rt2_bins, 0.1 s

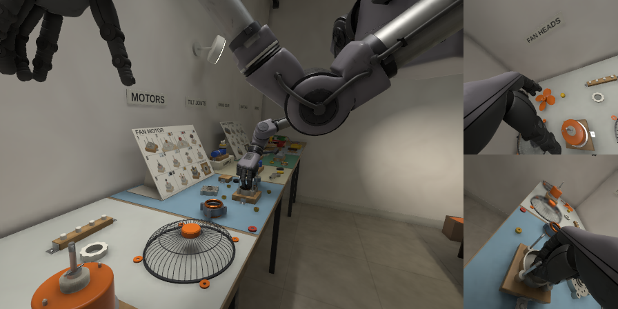R 292 -407 54, 4 6 -100, 56 82 7, 2, tips 15 38 125, 21 54 124, 5 56 124, -11 40 66, -27 38 59. L 603 157 395, 0 0 -100, -100 0 0, 96, tips 15 12 123, 26 -105 124, 5 -106 125, -16 -106 122, -40 -102 103. Base. Camera 422 463 360, -6 -98 -20, -100 5 5

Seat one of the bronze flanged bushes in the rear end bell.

0 127 128 124 129 128 129 243 128 128 128 128 128 128 128 128 128 128 128 128 128 128 128 128 128 128 128 128 128 0 128 128 128 128 128 128 128 128 128 128 128 128 128 128 128 128 128 128
